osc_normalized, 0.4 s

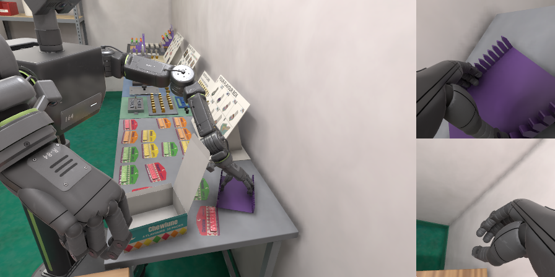R 571 -512 404, 0 0 -100, 100 0 0, 13, tips 13 26 105, 20 52 105, 5 52 105, -8 33 56, -18 32 50. L 649 78 20, -2 0 -100, -99 -10 2, 81, tips 11 5 103, 17 -98 99, 4 -90 102, -10 -97 98, -24 -98 78. Base. Camera 721 -669 643, -21 85 -49, 96 27 6

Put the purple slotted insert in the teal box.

[0.000, 0.000, 0.000, 0.000, 0.000, 0.000, 0.68, 0.000, 0.000, 0.000, 0.000, 0.000, 0.000, 0.000, 0.000, 0.000, 0.000, 0.000, 0.000, 0.000, 0.000, 0.000, 0.000, -0.002, 0.152, 0.000, 0.000, 0.000, -1.00, 0.000, 0.000, 0.000, 0.000, -0.007, -0.004, 0.000, 0.000, 0.000, 0.000, 0.000, 0.000, 0.000, 0.000, 0.000, 0.000, 0.000, 0.000]
